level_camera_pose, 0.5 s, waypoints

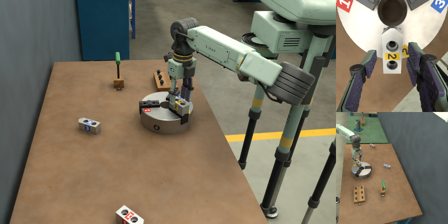R 70 592 982, 0 100 0, 77 0 64, 50. Base. Camera 1544, 3 55 83, 100 -5 0
R518648495500600500577500564050 B500500500

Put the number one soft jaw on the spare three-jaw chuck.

R510643471500600499574500567054
